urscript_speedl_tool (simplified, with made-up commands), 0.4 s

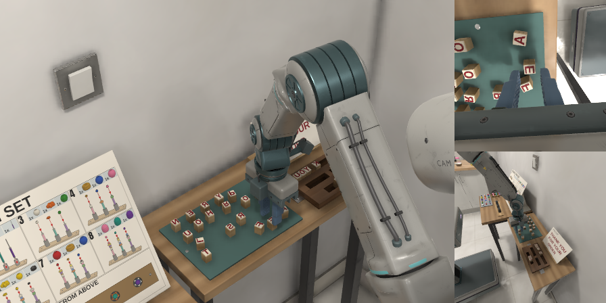R 62 1012 990, 0 100 0, 63 0 -77, 27. Base. Camera 1056, -2 64 76, 100 3 0

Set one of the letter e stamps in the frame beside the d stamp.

speedl(in_tool([-0.001, 0.000, 0.038, 0.00, 0.00, 0.00]), a=5)
rq_move(193)
set_base([0.000, 0.000, 0.000])
